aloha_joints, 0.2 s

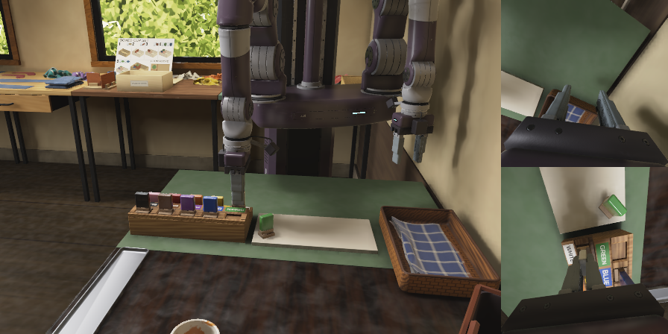R joints 29 27 33 124 -1 -4 83, 275 -306 84, 0 0 -100, 94 -35 0, 12. L joints -8 -1 49 122 0 10 5, 276 160 146, 0 0 -100, 5 100 0, 50. Torso joints 669. Base. Camera 1214 -479 525, -91 20 -36, 21 98 0
[-0.131, -0.025, 0.854, 2.138, -0.005, 0.177, 0.087, 0.53, 0.499, 0.476, 0.577, 2.161, -0.012, -0.077, 1.444, 0.13, 0.669, 0.000, 0.000, 0.000]

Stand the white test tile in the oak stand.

[-0.132, -0.024, 0.854, 2.137, -0.007, 0.177, 0.089, 0.53, 0.500, 0.482, 0.581, 2.159, -0.009, -0.087, 1.440, 0.09, 0.669, 0.000, 0.000, 0.000]
